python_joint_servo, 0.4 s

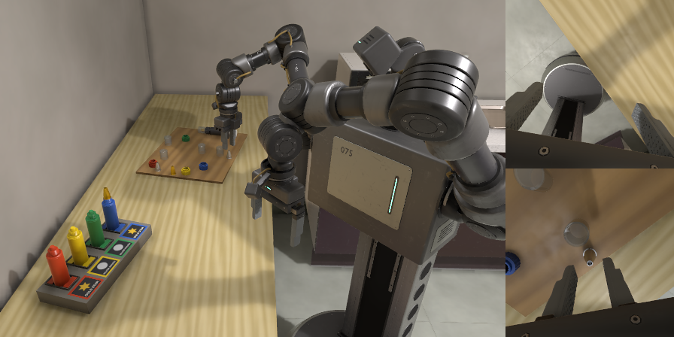R joints 53 138 -81 118 -62 15 -26, 41 -665 69, 0 0 -100, -98 -20 0, 33. L joints 138 -5 -105 105 -56 41 -154, 384 -45 214, 0 0 -100, 0 -100 0, 110. Torso joints 622. Base. Camera 868 440 742, -57 -66 -49, -76 65 1
right.servo_j([0.932, 2.415, -1.418, 2.054, -1.087, 0.270, -0.455])
right.gripper.move(0.033)
left.servo_j([2.404, -0.085, -1.833, 1.836, -0.985, 0.708, -2.686])
left.gripper.move(0.110)
torso.move(0.622)
base.move(0.000, 0.000, 0.000)

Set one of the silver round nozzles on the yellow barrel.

right.servo_j([0.948, 2.398, -1.452, 2.054, -1.073, 0.242, -0.452])
left.servo_j([2.404, -0.086, -1.833, 1.834, -0.986, 0.708, -2.687])
